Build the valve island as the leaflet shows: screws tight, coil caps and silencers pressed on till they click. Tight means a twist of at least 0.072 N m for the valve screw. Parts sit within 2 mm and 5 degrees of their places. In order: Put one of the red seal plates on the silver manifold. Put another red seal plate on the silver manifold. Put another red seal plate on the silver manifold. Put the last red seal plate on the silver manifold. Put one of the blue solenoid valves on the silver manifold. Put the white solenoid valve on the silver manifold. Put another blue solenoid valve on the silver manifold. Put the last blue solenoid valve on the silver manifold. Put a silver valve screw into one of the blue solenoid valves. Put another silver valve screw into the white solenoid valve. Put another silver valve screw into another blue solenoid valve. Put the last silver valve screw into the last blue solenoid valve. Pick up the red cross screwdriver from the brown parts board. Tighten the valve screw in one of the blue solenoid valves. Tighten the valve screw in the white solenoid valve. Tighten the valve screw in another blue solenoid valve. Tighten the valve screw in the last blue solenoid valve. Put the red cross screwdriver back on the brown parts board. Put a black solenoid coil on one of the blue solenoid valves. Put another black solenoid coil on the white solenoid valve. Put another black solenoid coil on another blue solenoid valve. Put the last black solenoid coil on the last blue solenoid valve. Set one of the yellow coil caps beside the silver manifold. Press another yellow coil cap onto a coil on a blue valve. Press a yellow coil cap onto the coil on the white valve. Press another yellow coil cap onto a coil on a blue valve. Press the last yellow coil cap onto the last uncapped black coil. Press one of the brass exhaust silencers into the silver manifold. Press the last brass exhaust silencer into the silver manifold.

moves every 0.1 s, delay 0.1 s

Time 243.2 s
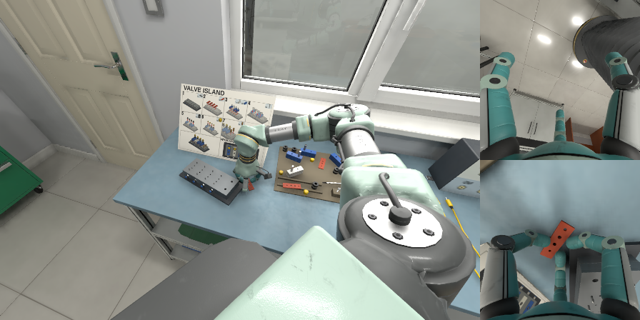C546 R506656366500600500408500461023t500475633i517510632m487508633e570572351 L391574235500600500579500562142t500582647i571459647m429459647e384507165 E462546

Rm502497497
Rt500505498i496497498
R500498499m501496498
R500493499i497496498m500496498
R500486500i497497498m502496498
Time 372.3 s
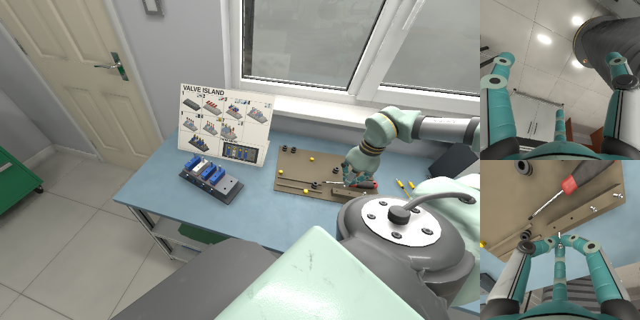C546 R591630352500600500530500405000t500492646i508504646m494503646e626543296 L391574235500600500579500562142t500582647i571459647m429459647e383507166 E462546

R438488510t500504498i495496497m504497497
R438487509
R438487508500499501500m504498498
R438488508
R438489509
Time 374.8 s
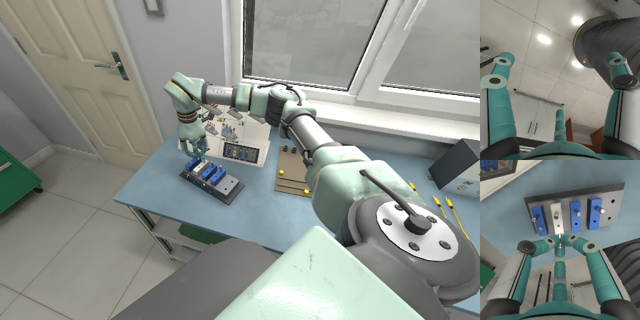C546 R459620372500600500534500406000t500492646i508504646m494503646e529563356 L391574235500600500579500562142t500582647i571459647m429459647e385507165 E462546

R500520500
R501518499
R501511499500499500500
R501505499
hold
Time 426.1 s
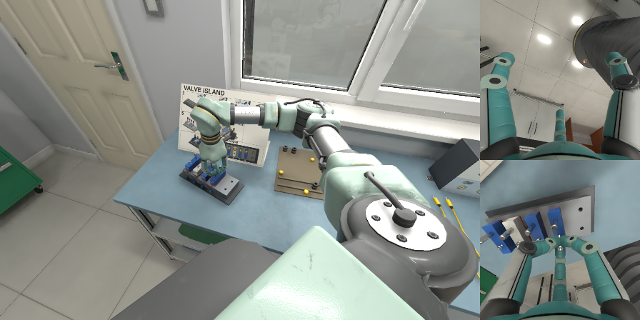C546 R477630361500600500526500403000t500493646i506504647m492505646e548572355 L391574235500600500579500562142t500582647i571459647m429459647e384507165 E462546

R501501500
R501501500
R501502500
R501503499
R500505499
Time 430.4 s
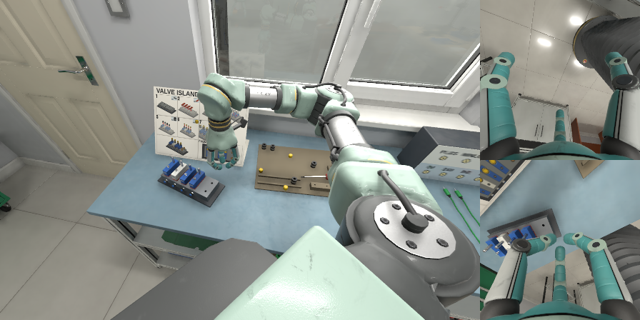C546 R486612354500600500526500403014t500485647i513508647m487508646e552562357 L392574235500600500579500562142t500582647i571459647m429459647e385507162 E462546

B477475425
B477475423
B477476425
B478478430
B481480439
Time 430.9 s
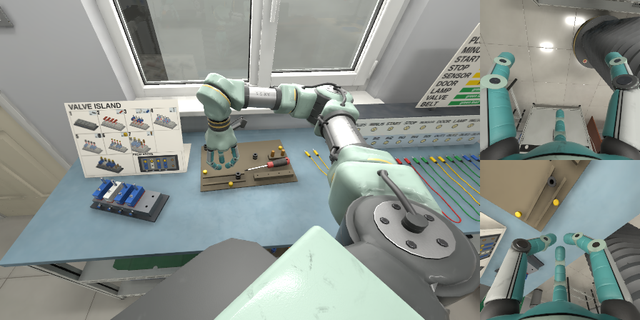C546 R485613353500600500526500403014t500485647i513508647m487508646e550562357 L391574234500600500579500562142t500582647i571459647m429459647e384507161 E462546

B485484450
B489488464
B494493478
B498496490
B499495488
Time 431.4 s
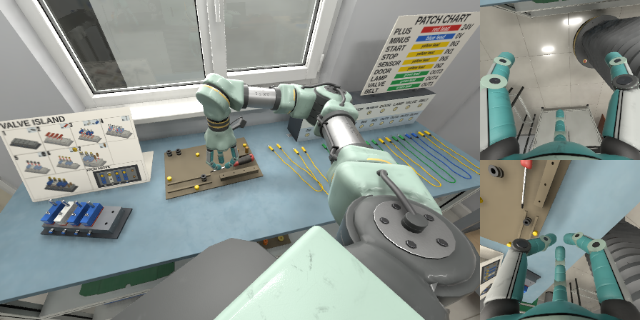C546 R485613354500600500526500403014t500485647i513508647m487508646e553562356 L391574235500600500579500562142t500582647i571459647m429459647e383507165 E462546

B498490476
B497483460
B496477448
B494472437
B493469429
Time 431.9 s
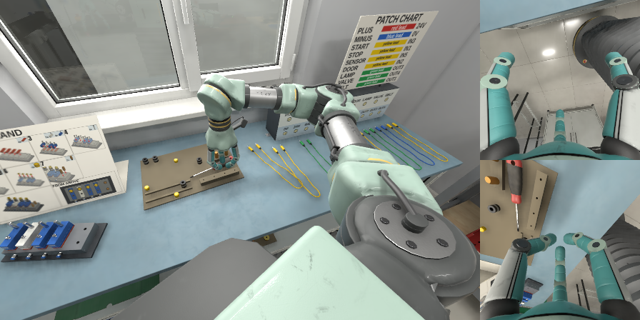C546 R486612354500600500526500403014t500485647i513508647m487508646e553562357 L392575235500600500579500562142t500582647i571459647m429459647e385507162 E462546

B493467425
B493467424
B492468426
B493471431
B494475440
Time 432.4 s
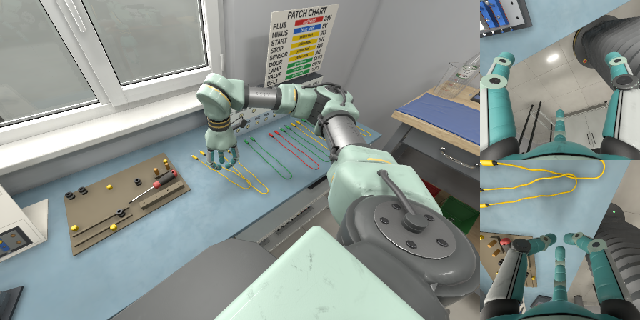C546 R485613353500600500526500403014t500485647i513508647m487508646e551562356 L391574234500600500579500562142t500582647i571459647m429459647e384507160 E462546

B496479451
B497484464
B499491479
hold
hold
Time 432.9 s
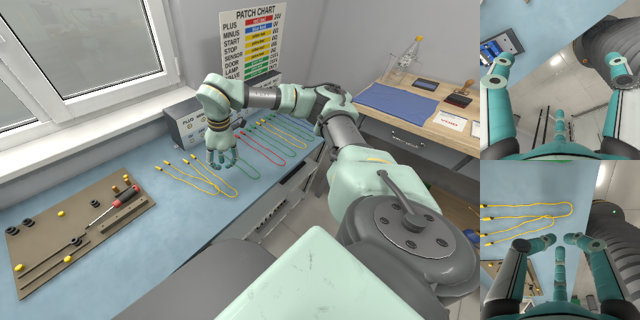C546 R485613353499600499526500403014t500485647i513508647m487508646e554562355 L391574234500600500579500562142t500582647i571459647m429459647e383507164 E462546

hold
hold
hold
hold
hold
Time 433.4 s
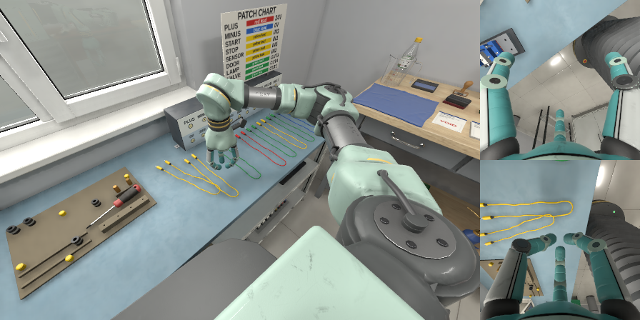C546 R485612354500600500526500403014t500485647i513508647m487508646e555562356 L391574235500600500579500562142t500582647i571459647m429459647e384507165 E462546

hold
hold
E507500
E529500
E562500
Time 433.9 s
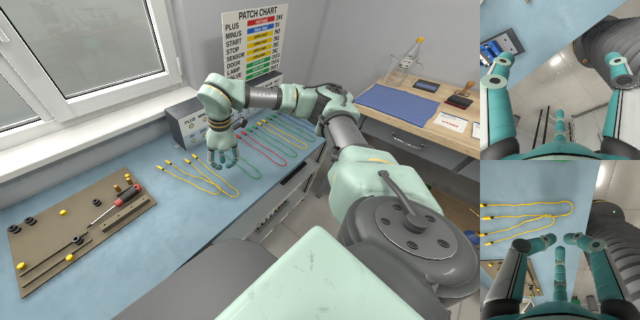C546 R487613354500600500525500403014t500485647i513508647m487508646e557562355 L391574236500600500579500561142t500582647i571459647m429459647e383507166 E463546

E595500
E618500
E624500
E610500
E580500
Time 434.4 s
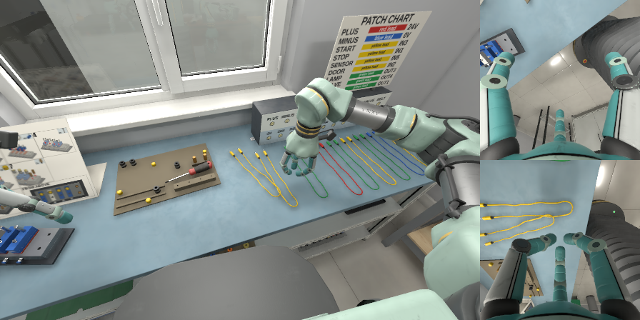C546 R550613344500600500474500403014t500485647i513508647m487508646e611562311 L408574289500600500599500514142t500582647i571459647m429459647e367507232 E492546

hold
hold
hold
hold
hold
hold
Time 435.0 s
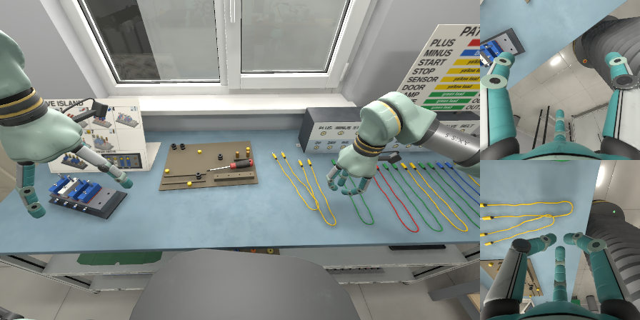C546 R573612331500600500454500411014t500485647i513508647m487508646e626562286 L423574307500600500600500493142t500582647i571459647m429459647e371507260 E505546

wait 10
B502499500
B507497500
B510496500
B507497500
hold
hold
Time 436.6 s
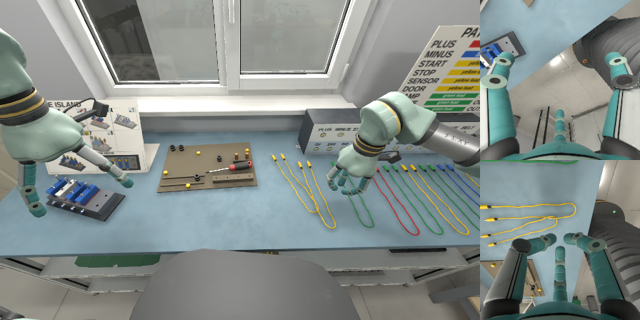C546 R573613331500600500454500411014t500485647i513508647m487508646e626562285 L423575307500600500600500493142t500582647i571459647m429459647e371507260 E505546

hold
hold
hold
hold
hold
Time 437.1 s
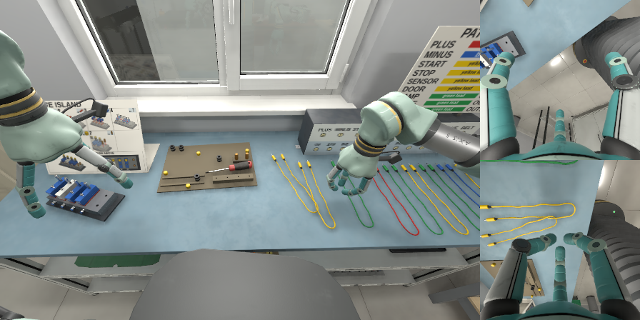C546 R573612331500600500454500411014t500485647i513508647m487508646e626562286 L423574307500600500600500493142t500582647i571459647m429459647e371507261 E505546

hold
hold
hold
B498501500
B496502500
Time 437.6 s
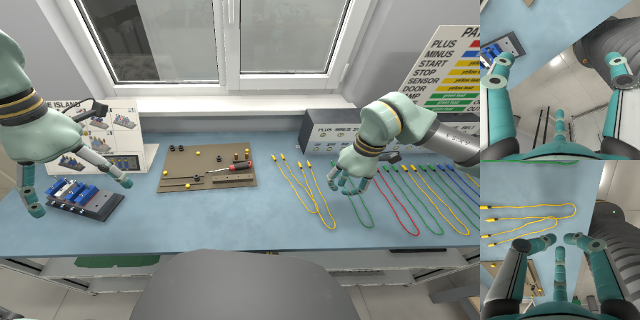C546 R573612331500600500454500411014t500485647i513508647m487508646e626562286 L423574307500600500600500493142t500582647i571459647m429459647e371507260 E505546

hold
hold
hold
hold
hold
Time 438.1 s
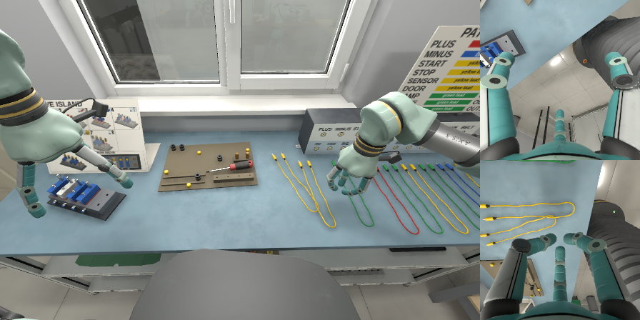C546 R573612331500600500454500411014t500485647i513508647m487508646e626562286 L423574307500600500600500493142t500582647i571459647m429459647e371507260 E505546

hold
hold
hold
B502499499
B504498498
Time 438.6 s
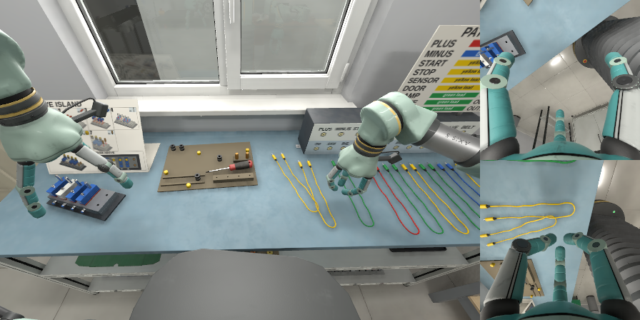C546 R573612331500600500454500411014t500485647i513508647m487508646e626562286 L423574307500600500600500493142t500582647i571459647m429459647e371507260 E505546

hold
hold
hold
hold
hold
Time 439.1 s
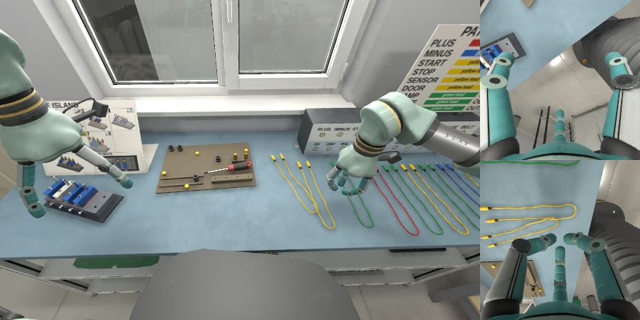C546 R573613331500600500454500411014t500485647i513508647m487508646e626562285 L423574306500600500600500493142t500582647i571459647m429459647e371507259 E505546

hold
hold
hold
hold
hold
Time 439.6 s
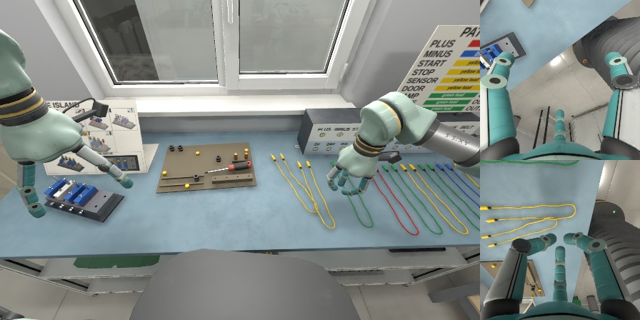C546 R573613331500600500454500411014t500485647i513508647m487508646e626562285 L423574307500600500600500493142t500582647i571459647m429459647e371507260 E505546

hold
B500502500
B499505500
B499505500
hold
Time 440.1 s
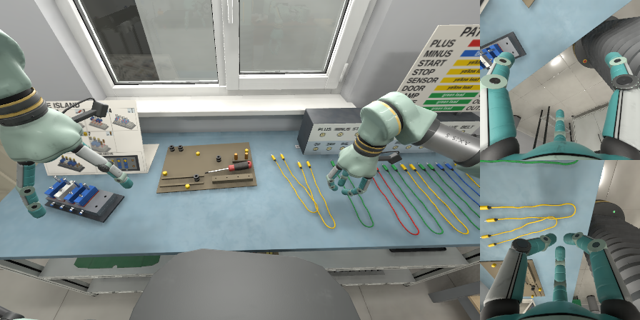C546 R573613331500600500454500411014t500485647i513508647m487508646e625562286 L423574307500600500600500493142t500582647i571459647m429459647e370507260 E505546

hold
hold
hold
B500499501
B500496502
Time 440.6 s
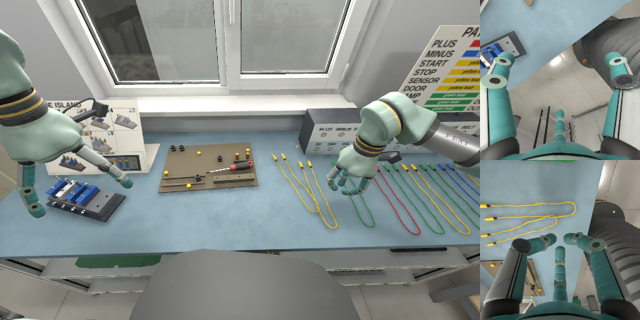C546 R573613331500600500454500411014t500485647i513508647m487508646e626562286 L423574307500600500600500493142t500582647i571459647m429459647e371507260 E505546

B500496502
hold
hold
hold
hold
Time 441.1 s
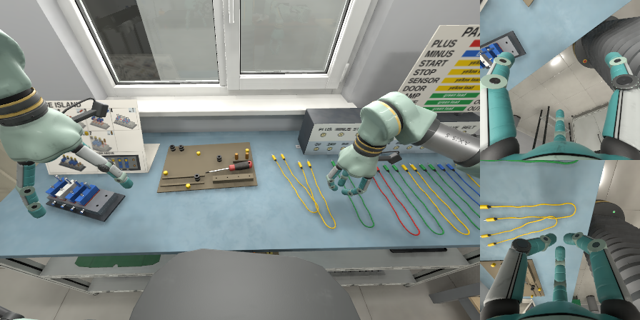C546 R573613331500600500454500411014t500485647i513508647m487508646e626562286 L423574307500600500600500493142t500582647i571459647m429459647e370507260 E505546

hold
B499501501
B498502501
hold
hold
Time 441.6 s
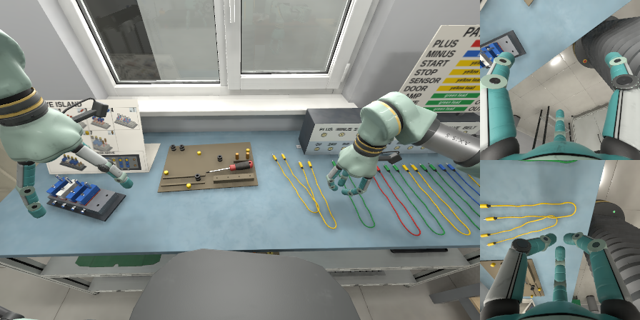C546 R573613331500600500454500411014t500485647i513508647m487508646e626562285 L423574307500600500600500493142t500582647i571459647m429459647e371507260 E505546

hold
hold
hold
hold
hold
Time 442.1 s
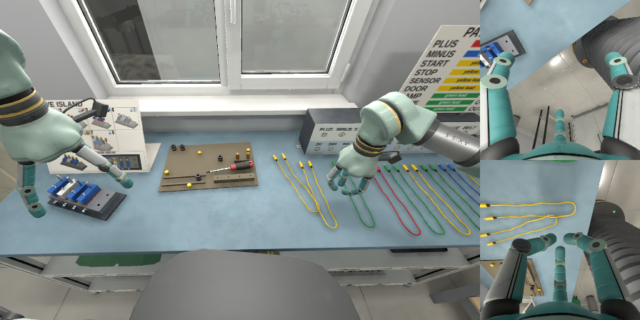C546 R573613331500600500454500411014t500485647i513508647m487508646e626562285 L423574307500600500600500493142t500582647i571459647m429459647e371507260 E505546

hold
L499499499
L498499501501497499500
L495499503501494498500
L492499505502490496500
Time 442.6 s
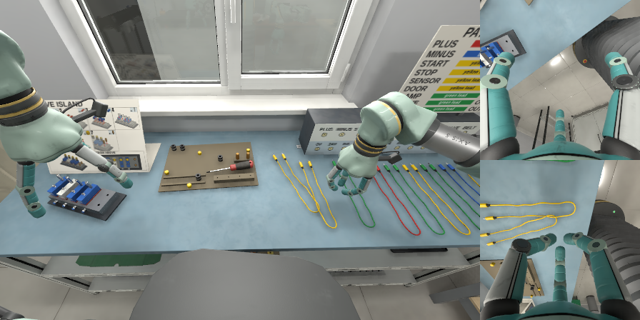C546 R573612331500600500454500411014t500485647i513508647m487508646e626562286 L423574307500600500600500493142t500582647i571459647m429459647e371507260 E505546

L487500507503487495500
L484501510504483493500e487518488
L481503512504480491500e486521486
L478505514503476489500e485526486
L476508515502474488500e483534487
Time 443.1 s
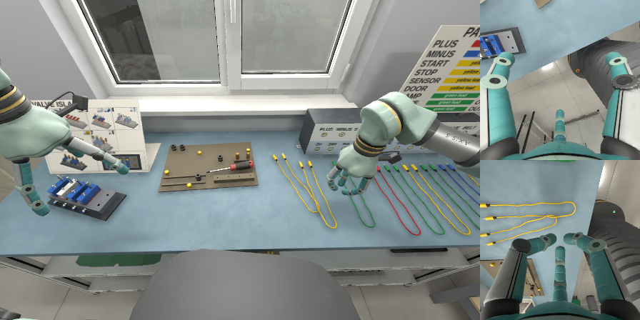C546 R573612331500600500454500411014t500485647i513508647m487508646e626562286 L417575311509599506598490515142t500582647i571459647m429459647e365515255 E505546

L475512517502472487500e483540489
L475517519501470485500e484546491
L477523521499469484500e486550495
L481529523497469482500e489554499
L486534525495469481500e493557506
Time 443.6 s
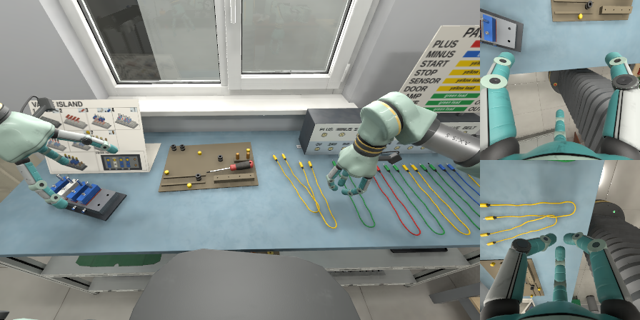C546 R573612331500600500454500411014t500485647i513508647m487508646e626562286 L407582320527595516577469556142t500582647i571459647m429459647e358534249 E505546

L493538528493470481500e496562512
L503543530491472481500e503564521
L514547533489474481500e509563529
L526548537487477482500e516563538
L538546541486479484500e523558546
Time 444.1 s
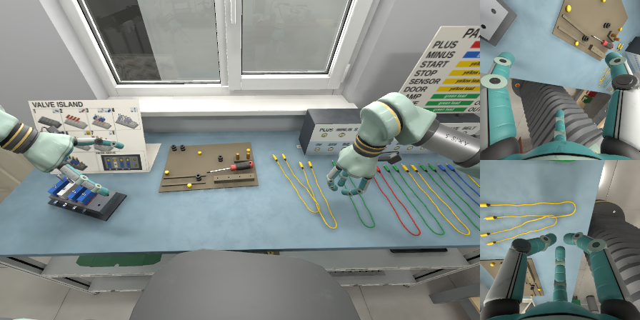C546 R573613331500600500454500411014t500485647i513508647m487508646e626562286 L405600334547586522532461586142t500582647i571459647m429459647e357562255 E505546

L551542542484482487500e530550554
L561539543484485490500e536540559
L570532543484488493500e542531562
L576526542485490496500e548521565
L580519539487491500500e553511565
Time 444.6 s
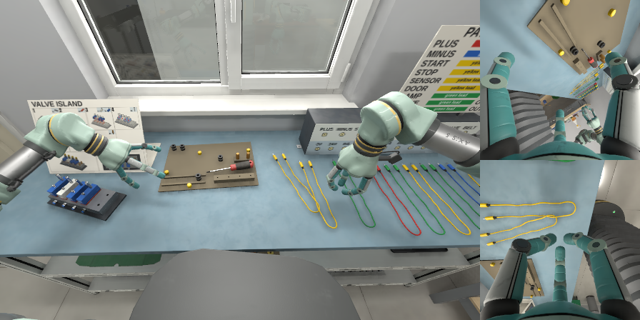C546 R573612331500600500454500411014t500485647i513508647m487508646e626562285 L428620354559579515500481598142t500582647i571459647m429459647e370583279 E505546

L581513536488492504500e557501564
L579506532491493507500e559491561
L575500529493494510500e561483557
L569495524496495513500e561477550
L561493518497496515500e561473544
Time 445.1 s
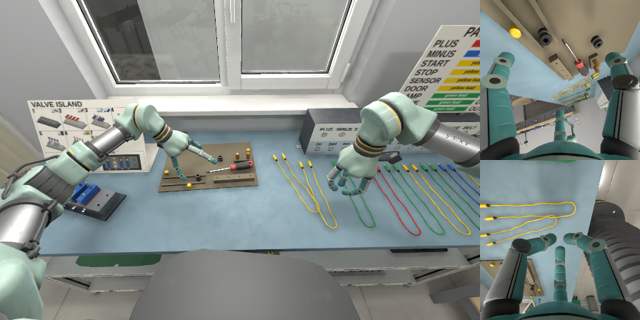C546 R573613331500600500454500411014t500485647i513508647m487508646e626562285 L460626369554584507489499599142t500582647i571459647m429459647e395583307 E505546

L552492512499497518500
L543491509500498519500
L536488507502498519500
L530486507503497518500
L525484507505497517500
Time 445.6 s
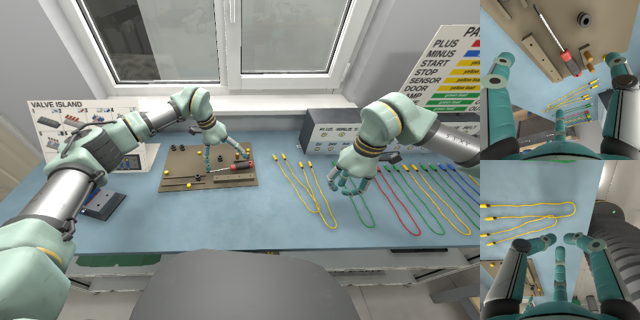C546 R573613330500600500454500411014t500485647i513508647m487508646e626562285 L486624377528596506484499599142t500582647i571459647m429459647e420571323 E505546

L521483506506496516500
L517483506506496514500
L513484505506497512500
L510485504506497509500
L507488503505498507500
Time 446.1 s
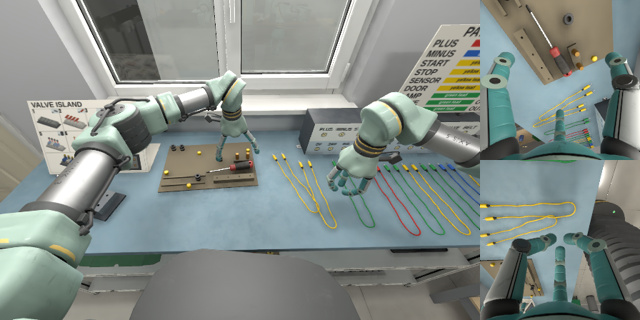C546 R573613330500600500454500411014t500485647i513508647m487508646e626562285 L495617381504599514480487597142t500582647i571459647m429459647e438559328 E505546

L504491502503498505500e517488501
L502494501502499503500
hold
hold
hold
